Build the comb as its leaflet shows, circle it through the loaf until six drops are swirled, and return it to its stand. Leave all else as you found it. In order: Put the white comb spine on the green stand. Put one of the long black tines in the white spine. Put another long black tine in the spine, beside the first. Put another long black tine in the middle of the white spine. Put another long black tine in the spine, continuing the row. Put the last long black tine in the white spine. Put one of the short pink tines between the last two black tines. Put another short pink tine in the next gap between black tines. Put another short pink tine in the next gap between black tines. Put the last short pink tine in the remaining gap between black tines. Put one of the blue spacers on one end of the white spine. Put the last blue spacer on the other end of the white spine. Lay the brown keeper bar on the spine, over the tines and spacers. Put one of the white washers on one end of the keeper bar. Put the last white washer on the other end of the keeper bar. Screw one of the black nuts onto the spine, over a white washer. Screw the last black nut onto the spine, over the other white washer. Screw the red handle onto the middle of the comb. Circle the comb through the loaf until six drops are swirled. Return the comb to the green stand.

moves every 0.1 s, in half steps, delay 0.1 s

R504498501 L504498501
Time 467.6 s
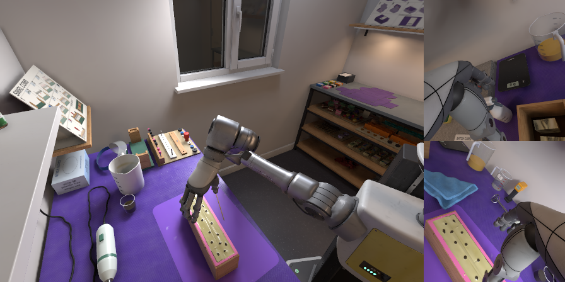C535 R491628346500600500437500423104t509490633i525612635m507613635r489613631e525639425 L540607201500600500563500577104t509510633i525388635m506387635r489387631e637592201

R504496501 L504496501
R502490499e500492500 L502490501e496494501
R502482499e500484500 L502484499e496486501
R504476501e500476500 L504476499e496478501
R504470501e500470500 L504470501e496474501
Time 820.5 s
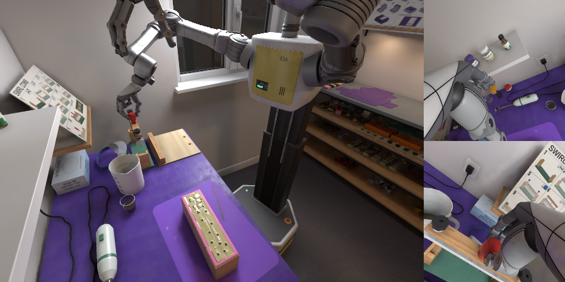C535 R409607450500600500411500455022t516532634i526571635m506569634r489546561e444522540 L460520373500600500575500566104t509510633i525388635m506387635r489387631e557503357

R570496416500498500500t503532487
R571494418t503532487
R571494418t502532487i497481493e486498407
R569496419t502532487e491500398
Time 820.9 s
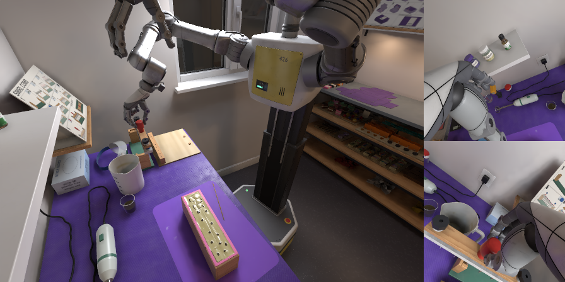C535 R423607432500600500411500455022t516532634i526571636m506569634r489546560e441522522 L460520373500600500575500566104t509510633i525388635m506387635r489387631e557503357

R569496417t502532487e495504399
R569496417t502532487e499504403
R568496416t502532487e505504402
R569496417500498500500t502532487
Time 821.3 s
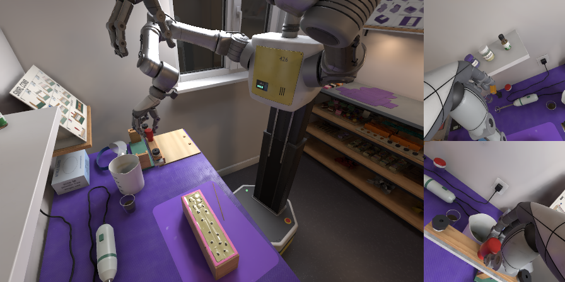C535 R437607414500600500411500455022t516532634i525571635m506569634r489547560e441522501 L460520373500600500575500566104t509510633i525388635m506387635r489387631e557503357

R569494419t502532487
R569494419t502532487
R569496417t502532487
R569496419t502532487
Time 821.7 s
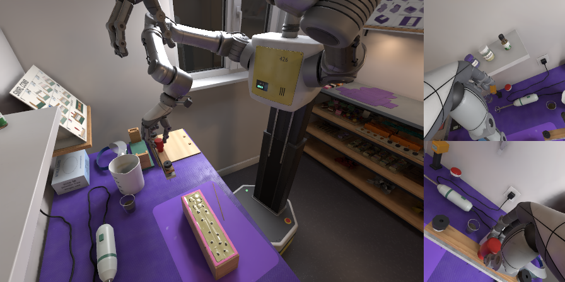C535 R451607396500600500411500454022t516532634i525571635m506569634r489547560e445524480 L460520373500600500575500566104t509510633i525388635m506387635r489387631e557503357

R568496419t502532487
R568496419t502532487
R569496419t501532487
R569496419t501531487
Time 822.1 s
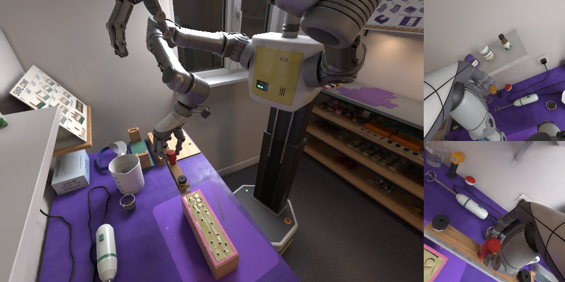C535 R466607378500600501411501454022t516532634i525571635m506569634r489547560e454526461 L460520372500600500575500566104t509510633i525388635m506387635r489387631e557503357

R569496419t501531487
R568496421t501531487
R565496422t501531487
R566496420497498501500t501531487
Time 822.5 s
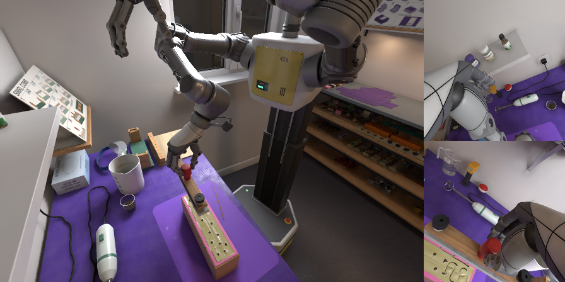C535 R480607360500600501411501454022t516532634i525571635m506569634r489547560e467529443 L461520372500600500575500566104t509510633i525388635m506387635r489387631e557503357

R566494420t501531488
R563496425t501531488
R546510448t501531488
R525522473t501531487
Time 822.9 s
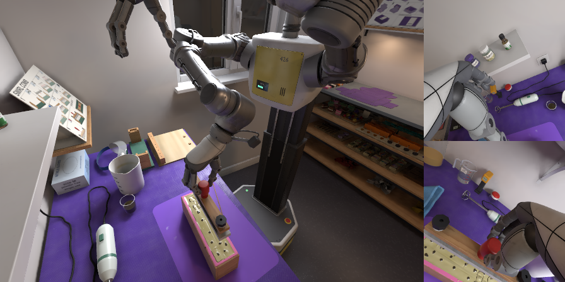C535 R494608342500600501411501454022t516532634i525571635m506569634r489546560e483534430 L461520372500600500575500566104t509510633i525388635m506387635r489387631e557503357

R508516491t501531487
Rt500531488
Rt500531488
Rt500531488
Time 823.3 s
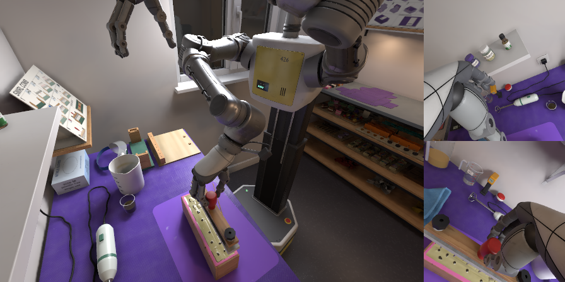C535 R496611339500600500411500454022t516532634i525571635m506569634r489547560e485536429 L461520372500600500575500566104t509510633i525388635m506387635r489387631e557503357

Rt500531487
Rt500531487
R500494504t500531488m500488495
R499494506t500531488
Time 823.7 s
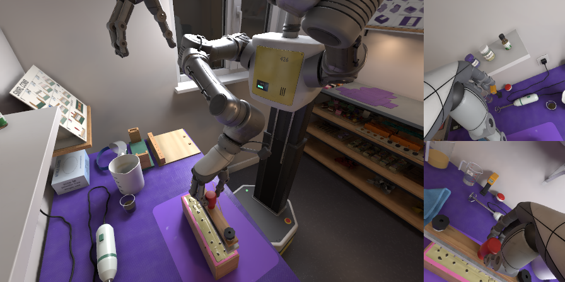C535 R496611339500600500412500453022t516532634i525571635m506569634r489546560e485536429 L461520372500600500575500566104t509510633i525388635m506387635r489387631e557503357

Rt500531488i498480493
Rt500531488
R500496504t500531488
Rt500531488i496481493m500488495
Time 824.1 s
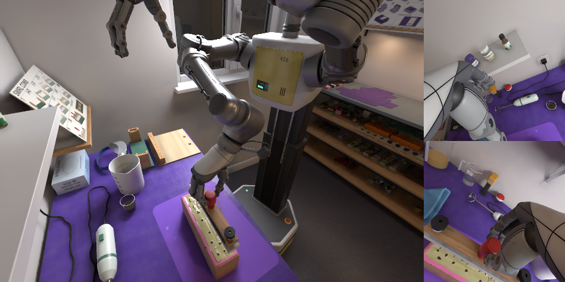C535 R495611340500600500411500453022t516532634i527570635m506569634r489546560e484536429 L461520372500600500575500566104t509510633i525388635m506387635r489387631e557503357

Rt500531487
Rt500531488
Rt500531488
R498498503t500531488
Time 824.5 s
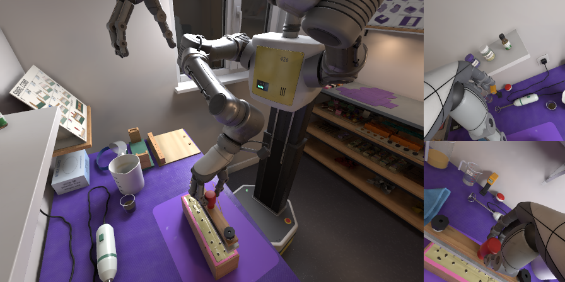C535 R495611340500600500411500453022t516532634i526571635m506569634r489546560e484536429 L461520372500600500575500566104t509510633i525388635m506387635r489387631e557503357

R485510503499502502500t500531488
R476524502498504503500t499531488
R478530502t499531488
R487532502499502502500t499531488
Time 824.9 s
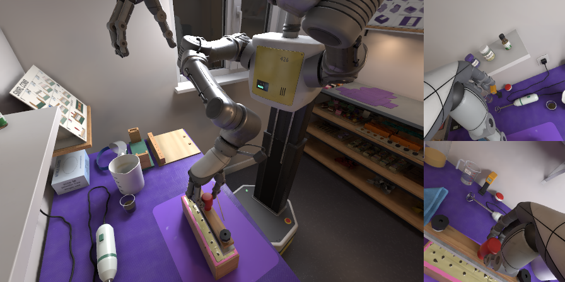C535 R492615339499600499411498455022t516532634i526571635m506569634r489546560e484539429 L461520372500600500575500566104t509510633i525388635m506387635r489387631e557503357

R496534503t499531488
R500532504t499531488
R503530504t499531488
R503526502t499531488i497480493
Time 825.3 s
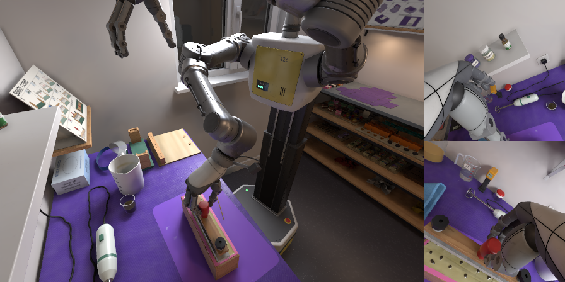C535 R491623339498600499410498456022t516532634i526571635m506569634r489547560e485544428 L461520372500600500575500566104t509510633i525388635m506387635r489387631e557503357

R509514496t499531488
R517502491t499531488
R523496492t499531488
R525494500t499531488
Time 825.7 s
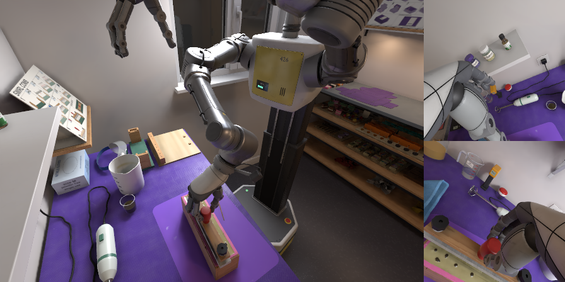C535 R493627337498600499411498455022t515532634i526571635m506569634r489546560e488546426 L461520372500600500575500566104t509510633i525388635m506387635r489387631e557503357

R525494509t499531488
R523494515t499531488
R519494522t499531488
R512496527t499531488
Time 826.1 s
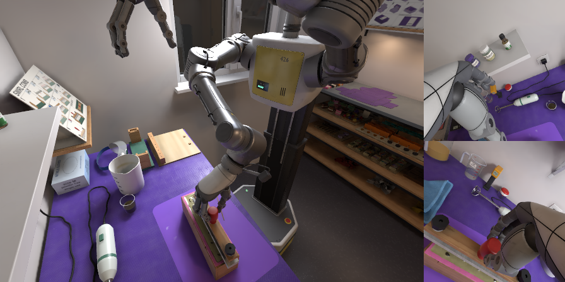C535 R498626338498600499411498455022t515532634i526571635m506569634r489546560e489545426 L461520372500600500575500566104t509510633i525388635m506387635r489387631e557503357

R504496530t499531488
R497496530t499531488
R490494526t498531488
R485494523t498531488
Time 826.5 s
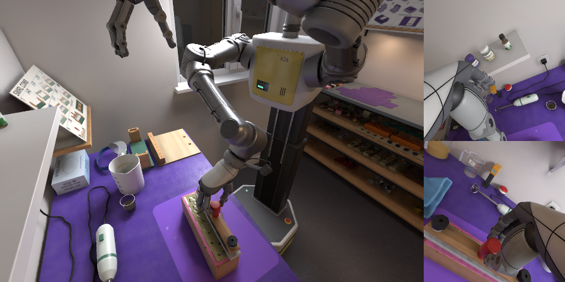C535 R499626344498600499411498455022t515532634i526571635m506569634r489546560e485543429 L461520372500600500575500566104t509510633i525388635m506387635r489387631e557503357

R477496517t498531488
R474496509t498531488
R475496500t498531488
R479496493t498531488
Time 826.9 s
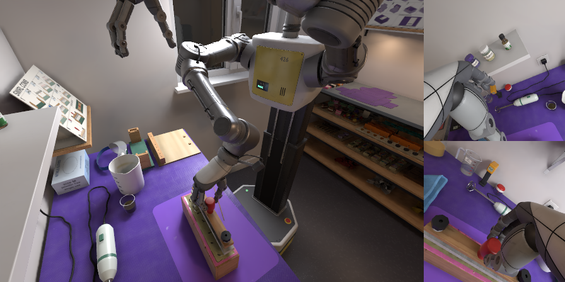C535 R493626346498600499411498455022t515532634i526571635m506569634r489546560e481542431 L461520372500600500575500566104t509510633i525388635m506387635r489387631e557503357

R483496486t498531488
R489496482t498531488
R498496478t498531488
R506494478t498531488
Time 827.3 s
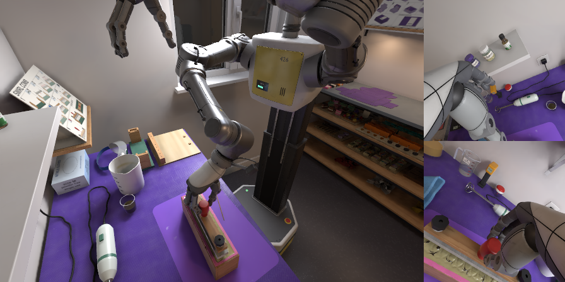C535 R490626342498600499410498455022t515532634i526571635m506569634r489546560e483544429 L461520372500600500575500566104t509510633i525388635m506387635r489387631e557503357

R511494481t498531488
R518496485t498531488m500489496
R524496490t498531488
R526496499t498531488
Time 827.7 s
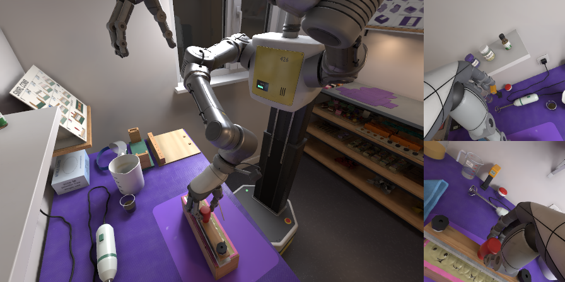C535 R493626337498600500411498455022t515532634i526571635m506569635r489546560e488546426 L461520372500600500575500566104t509510633i525388635m506387635r489387631e557503357

R526496508t498531487
R524496514t498531487
R519494520t498531487
R513494526t497531488i497480492
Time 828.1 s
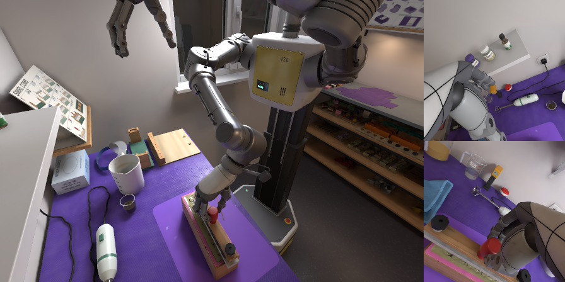C535 R498626338498600499411498455022t516532634i526571635m506569635r489546560e489544426 L461520372500600500575500566104t509510633i525388635m506387635r489387631e557503357

R507496529t497531488
R499496530t497531488
R491496525t497531488
R484496521t497531488
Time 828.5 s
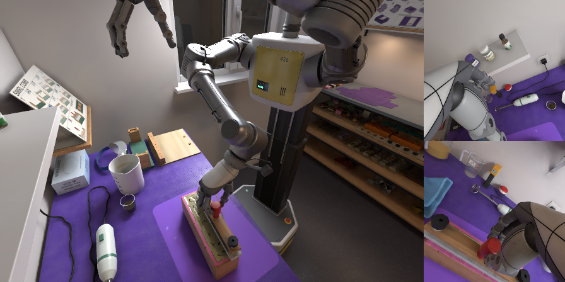C535 R499626344498600499411497455022t515532634i525571635m506569635r489546560e485542428 L461520372500600500575500566104t509510633i525388635m506387635r489387631e557503357

R478496515t497531488
R475496507t497531488
R476494498t497531488
R477494492t497531488
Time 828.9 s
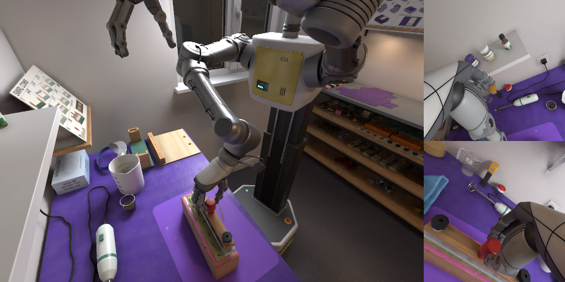C535 R494626345498600499411498455022t515532634i525571635m506569635r489547560e482542430 L461520372500600500575500566104t509510633i525388635m506387635r489387631e557503357

R483496486t497531488
R490496481t497531488
R498496478t497531488
R506496478t497531488
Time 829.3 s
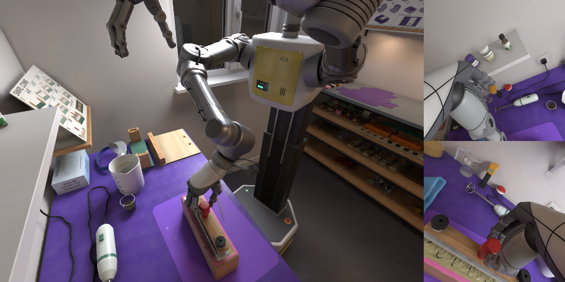C535 R491626341498600499410498456022t515532634i525571635m506569635r489546560e484544428 L461520372500600500575500566104t509510633i525388635m506387635r489387631e557503357

R514496480t497531488
R519494483t497531488
R524494490t497531488
R527496497t497531488
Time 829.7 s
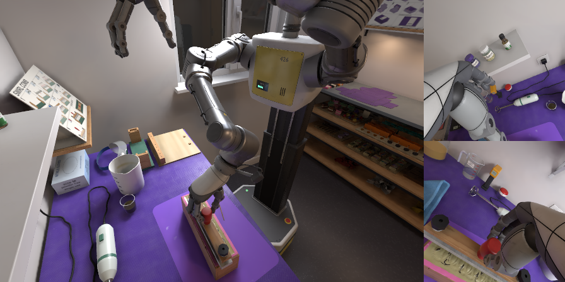C535 R494626336498600500410498456022t515532634i525571635m506569635r489546560e490546426 L461520372500600500575500566104t509510633i525388635m506387635r489387631e557503357

R527496506t497531488
R522494515t497531488
R518494521t496531488
R513496526t496531488
